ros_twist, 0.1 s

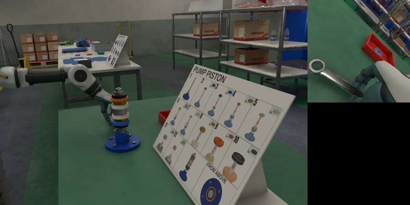R 595 -318 835, 3 -6 -100, 99 -10 3, 15, tips 15 31 124, 23 60 126, 6 61 125, -9 41 57, -21 41 52. Base. Camera 333 -1316 1209, 38 88 -29, 91 -40 -4

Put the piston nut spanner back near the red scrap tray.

twist: {linear: {x: 0.000, y: 0.000, z: 0.000}, angular: {x: 0.00, y: 0.00, z: 0.00}}
gripper: {position: 0.001}
thumb: {thumb_x: 0.005, thumb_y: 0.020, thumb_z: -0.002}
index: {index_x: -0.003, index_y: -0.010, index_z: -0.009}
middle: {middle_x: -0.007, middle_y: -0.015, middle_z: -0.009}
ring: {ring_x: 0.000, ring_y: 0.000, ring_z: 0.000}
little: {little_x: 0.000, little_y: 0.000, little_z: 0.000}
cmd_vel: {linear: {x: 0.000, y: 0.000}, angular: {z: 0.00}}
